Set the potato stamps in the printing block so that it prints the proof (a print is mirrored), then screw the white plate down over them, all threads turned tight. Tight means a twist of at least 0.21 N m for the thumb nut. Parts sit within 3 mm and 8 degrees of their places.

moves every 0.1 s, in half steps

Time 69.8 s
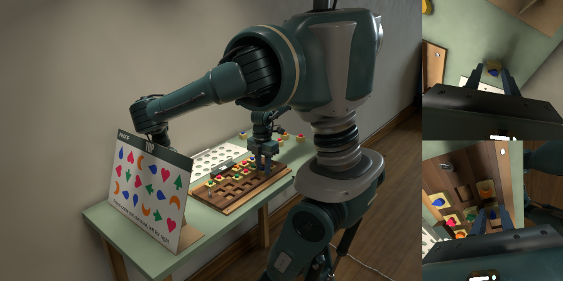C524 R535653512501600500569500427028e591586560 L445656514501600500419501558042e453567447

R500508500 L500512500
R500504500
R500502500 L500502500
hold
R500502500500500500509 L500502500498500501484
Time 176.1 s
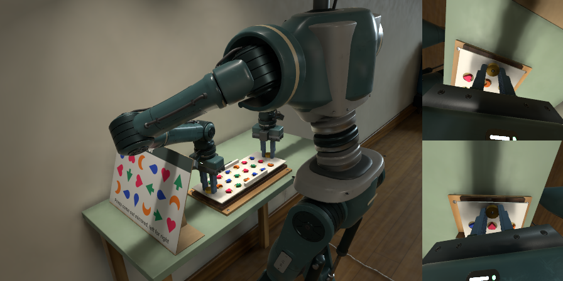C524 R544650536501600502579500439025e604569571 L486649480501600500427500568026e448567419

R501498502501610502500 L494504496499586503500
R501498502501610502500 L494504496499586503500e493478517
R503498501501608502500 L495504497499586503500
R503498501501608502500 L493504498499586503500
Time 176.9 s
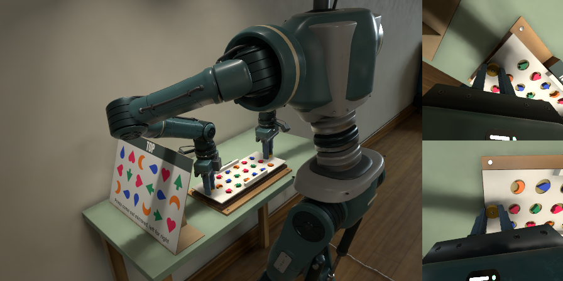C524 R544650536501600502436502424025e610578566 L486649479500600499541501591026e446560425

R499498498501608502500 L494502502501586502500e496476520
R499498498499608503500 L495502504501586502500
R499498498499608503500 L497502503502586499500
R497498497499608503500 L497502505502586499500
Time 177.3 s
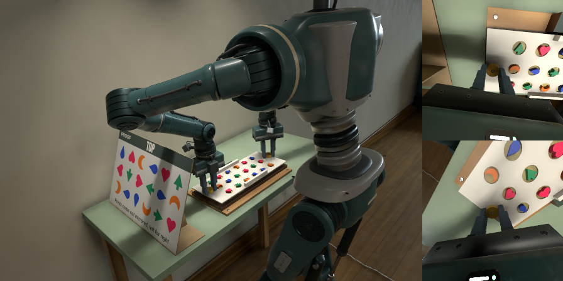C524 R544650536502600502400502493025e613583562 L485649479500600499586501551025e445555428

R497498497499608503500e511522484 L499502503500586500500
R497498497499608504500 L501502504500586500500
R495498497499602504510 L501502504502582499510e500474525
R496498499499564504500 L501502504502552499500
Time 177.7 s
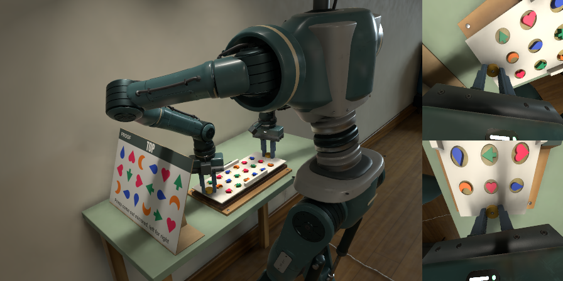C524 R545650536502600502424500565026e615588558 L485649479500600499600500493027e445550432

R496498499499524504500
L500502500500504500500
R499500498500492500500 L499500498500496500500
R499500498500454500500 L499500498500468500500
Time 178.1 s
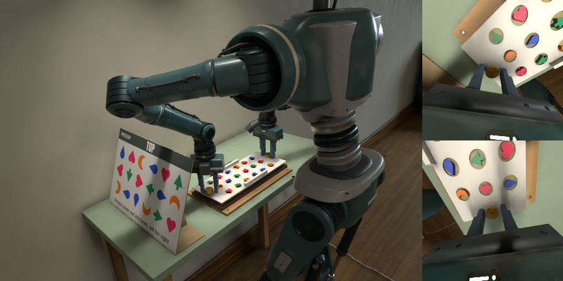C524 R544650536501600502430499572035e615589557 L485649479500600500599500486035e445550433

R500502500502414499500 L500500500500438500500
R501500502502396499500 L500500500500424500500
R500500500501392497500 L498500501500420500500
R502500499499392498500e485472524 L498500501500420500500
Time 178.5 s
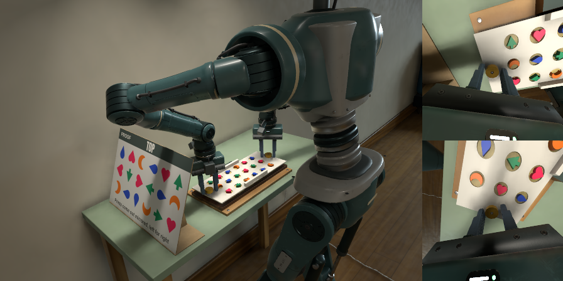C524 R544650536501600502400501510035e613585561 L485649479500600500593500536035e445554429

R500500500499392498500 L500500500500420500500
R500500500499392498500 L500500500500420500500
R502500499502392499500 L500500500500420500500
R502500499502392499500 L500500500500420500500
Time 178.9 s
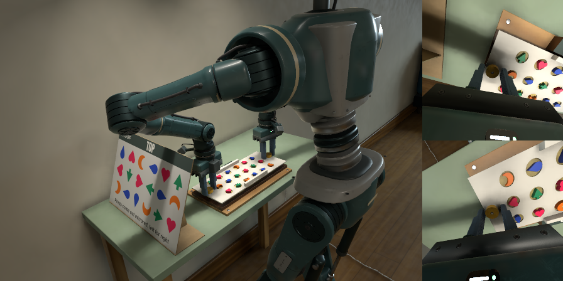C524 R544650536501600502424502436035e610579565 L485649479500600500557500582035e445558426

R500500500500392500500 L500500500500420500500
R500500500499392498500e484472516 L500500500500420500500
R500500500501390497500 L500500500500420500500
R500500500500390500500 L500500500500420500500
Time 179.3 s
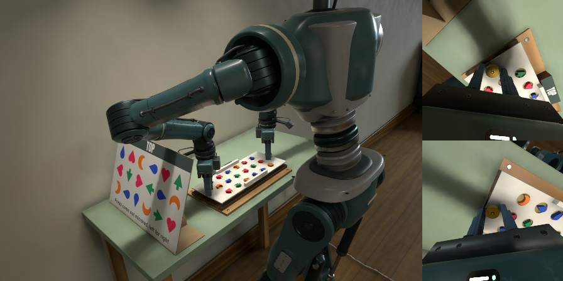C524 R544650536501600503494503400035e607574568 L485649479500600500501500600035e446562422

R500500500499392498500 L499502498500422500500e504514492
R500500500499392498500 L500500500501420502500
R499500498500392500500 L498500501500420500500
R500500500500392500500e485472511 L500500500500420500500
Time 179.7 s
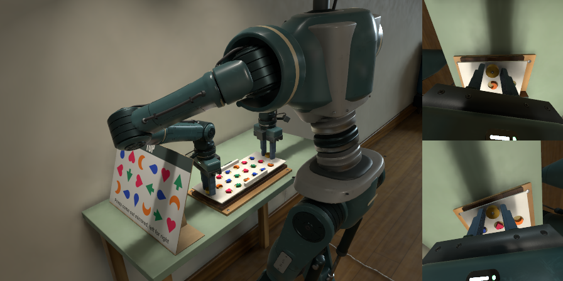C524 R544650536501600502559501420035e605570571 L485649479500600500451500587035e447566420

R502500499501392497500 L500500500500420500500
R500500500501392497500 L500500500500420500500
R500500500499390498500 L500500500500420500500
R500500500500392500500 L500500500500422500500
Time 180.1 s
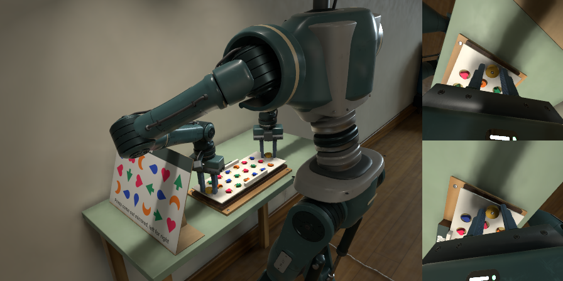C524 R544650536501600502600499497035e601564573 L485649479500600499408500538035e449570418

R502500499500392500500 L500500500500420500500
R502500499499392498500e477472508 L500500500500420500500e506512492
R500500500499390498500 L500500500500420500500
R500500500499390498500 L498500501500420500500
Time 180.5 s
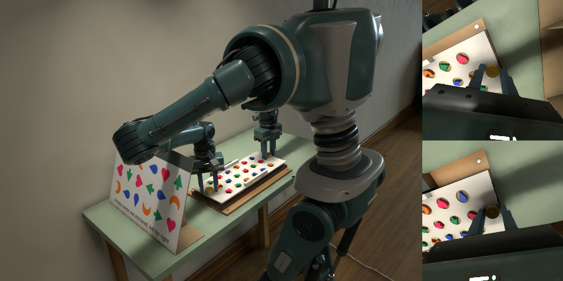C524 R544650536500600502571498570035e597559574 L485649479500600499402500480035e451573416

R502500499499392498500 L499502498500420500500
R500500500500392500500 L500500500501420502500
R500500500500392500500e473472503 L500500500501422502500
R500500500502392499500 L500500500502420499500e506510492
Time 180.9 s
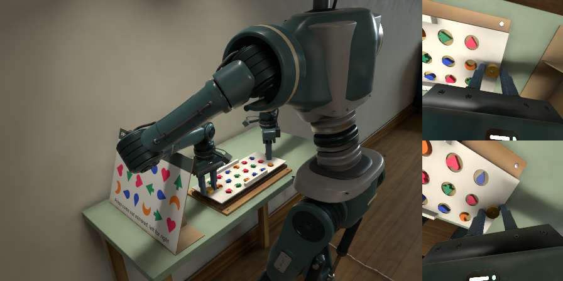C524 R544650536500600502499498600035e592553575 L485649479500600499430499429035e453577413

R500500500501400497500 L500500500502426499500
R501500502499436498500 L500500500500452500500
R501500502500476500500
R502500499500496500500
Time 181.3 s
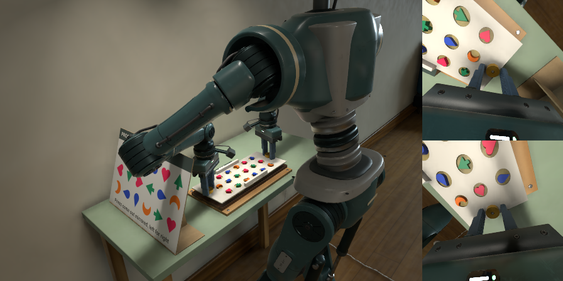C524 R544650536501600502453498588035e588549575 L485649479500600500460500408035e454578412

R499500498500500500477 L501502497500502500477
hold
hold
hold
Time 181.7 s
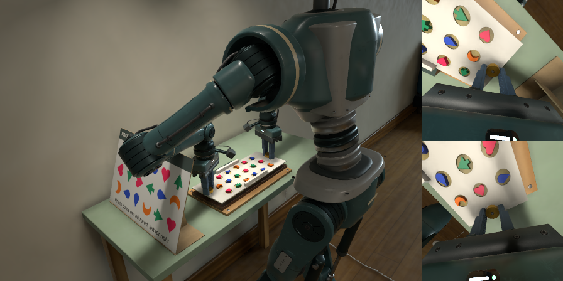C524 R544650536501600502453498588027e588549575 L485649479500600500460500409027e454578412

hold
hold
R501500497500546500500 L502502499500534500500
R499500498500590500500 L502502499499568498500
R499500498499608503500 L501502497497582499500
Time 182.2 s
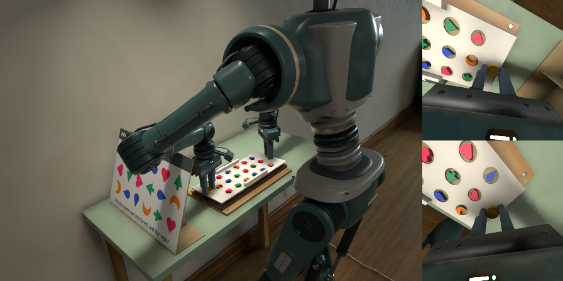C524 R544650536501600502492498600027e590552575 L485649479500600500434500425027e453577413

R499500498499608503500e525524498 L501500497498582501500
R499500498501610502500 L501500497498580501500
R498500501500610500500 L501500497498580501500
R498500501501608502500 L501500496498580501500e489480512
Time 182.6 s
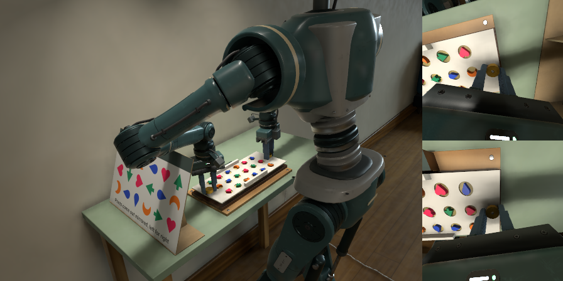C524 R544650536501600502567498574027e596558574 L485649480500600500403500475027e451574415

R498500501501608502500 L501500496498580501500
R499500503501608502500 L499500496498580501500
R499500503499610503500 L499500496498582501500
R499500503501610502500e519520494 L499500496498580501500
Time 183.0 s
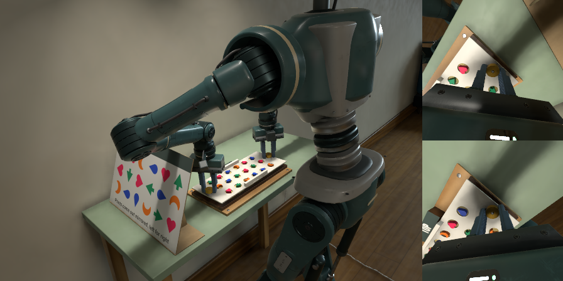C524 R544650536501600502600499504027e600564573 L486649480500600500406500534027e449571417

R499500503501608502500 L499500496498580501500
R501500502501608502500 L497500497499580503500e492478515
R501498502501608502500 L497500497499580503500
R501498502501608502500 L497500497499580503500
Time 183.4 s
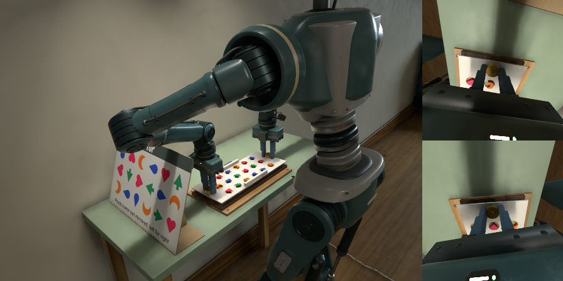C524 R544650536501600501573500431027e603569571 L486649479501600500441500580027e448566420

R501498502501608502500 L497500497499580503500
R501498502503610501500 L495500497499582503500
R501498502503610501500e514518491 L496500499499580503500
R503498501501610502500 L496500499501580502500
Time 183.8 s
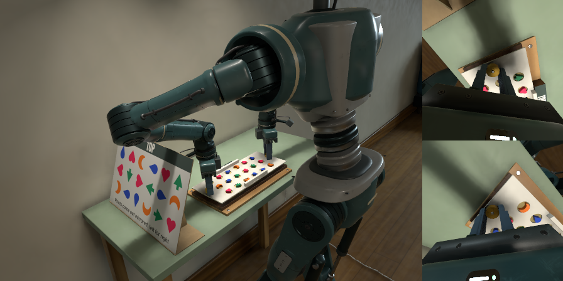C524 R544650536501600502500502400027e607574568 L486649479500600500496500600027e447563422

R502498499501608502500 L496500499501580502500e493476517
R502498499500608500500 L496500499501582502500
R502498499500608500500 L496500501501582502500
R500498500500608500500 L496500501501580502500
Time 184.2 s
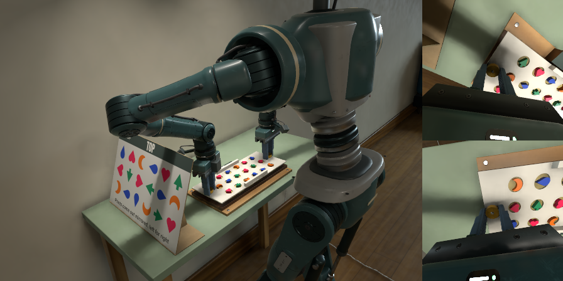C524 R544650536501600502429502430027e610579565 L486649479500600499553500585027e445559425

R499498498499608503500e510518486 L496500501501580502500
R499498498499610503500 L497500503501580502500
R499498498499608503500 L499500503501580502500
R497498499499608503500 L499500503500580500500
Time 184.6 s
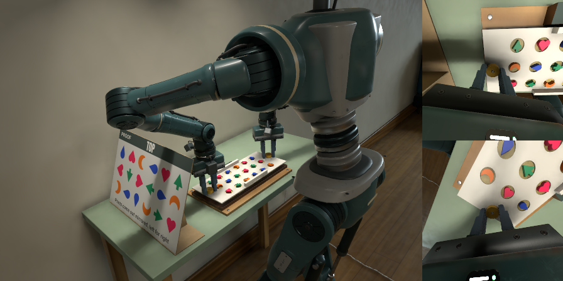C524 R545650536502600502400501503027e613583562 L485649479500600499591500541027e445555428

R497498499499608503500 L499500504500582500500
R497498497499608503500e510522480 L499500504500582500500
R496498499499602504510 L501500504502576499510
R496498499499564504508 L501500504502546499508
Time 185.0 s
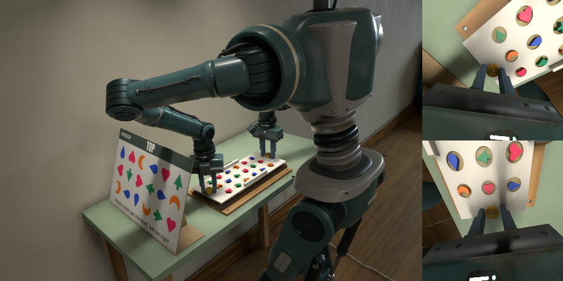C524 R544650536501600502428499570036e615588558 L485649479500600499599500487027e445551432

R500500500501526502500 L501500504502518499500
hold
R499502498
hold
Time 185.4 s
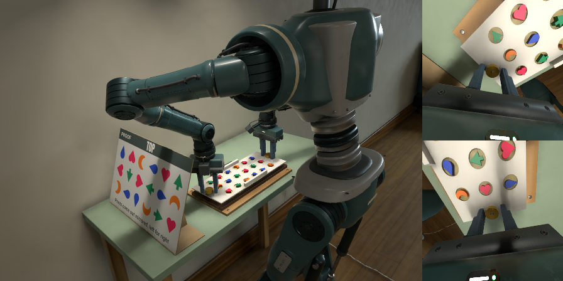C524 R544650536501600502432499573035e615589557 L485649479500600500599500484035e445551432

R500500500500492500500 L501500502500494500500
R500500500499454498500 L501500502500468500500
R500500500499414498500 L500500500500440500500e499508492
R500500500501396497500 L499500498500426500500
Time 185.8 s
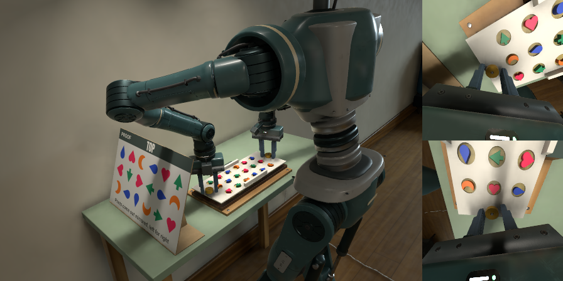C524 R544650536501600502408500539035e614587559 L485649479500600500599500513035e445552431

R500500500502392499500 L500500500500422500500
R502500499500392500500 L500500500500422500500
R502500499499390498500e489470523 L500500500500424500500
R500500500501390497500 L500500500500424500500
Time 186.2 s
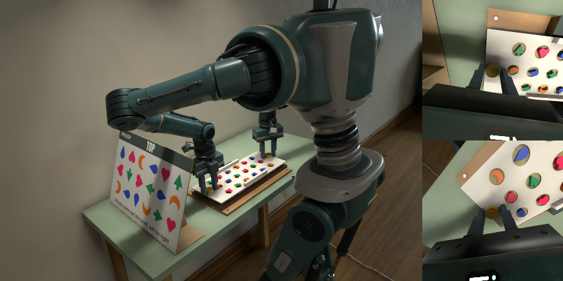C524 R544650536501600502408502461035e612582563 L485649479500600500576500565035e445556428

R501500502502392499500 L498500501500424500500
R500500500500392500500 L498500501500422500500
R502500499499392498500 L500500500501424502500
R500500500499392498500 L500500500501424502500
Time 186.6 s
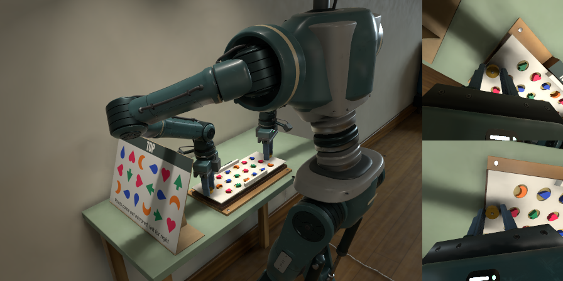C524 R544650536501600502464502407035e609577566 L485649479499600500529500596035e446560424

R500500500501392497500e484474516 L500500500500424500500
R500500500502392499500 L500500500499422498500
R500500500500392500500 L500500500500422500500
R502500499499392498500 L500500500500424500500
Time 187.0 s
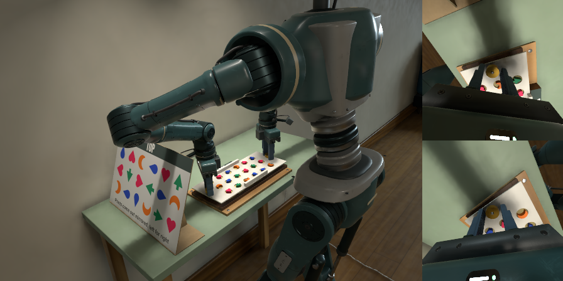C524 R544650536500600502542502409035e606572569 L485649479500600500472500596035e447564421

R500500500499390498500 L500500500500424500500e504512492
R500500500499390498500 L497500499500424500500
R500500500500392500500e480474511 L500500500500424500500
R502500499500392500500 L502500499500424500500
